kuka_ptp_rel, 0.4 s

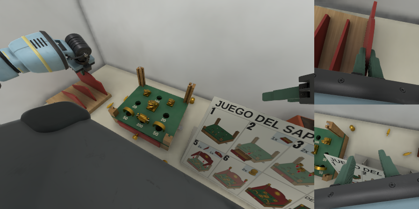R joints 111 42 -51 128 -102 101 53, 465 -145 326, 52 24 -82, 43 -90 0, 49. L joints 119 84 -98 95 -125 90 99, 444 666 142, 5 57 -82, 100 -8 0, 7. Torso joints 409. Base. Camera 179 36 508, 55 29 -78, 47 -88 0

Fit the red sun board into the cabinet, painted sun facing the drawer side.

R: PTP_REL {A1 -0.02, A2 0.06, A3 0.04, A4 0.06, A5 0.03, A6 -0.01, A7 0.00}
L: PTP_REL {A1 0.54, A2 0.16, A3 0.78, A4 0.18, A5 0.16, A6 1.08, A7 -0.72}
L: GRIP(0.0)
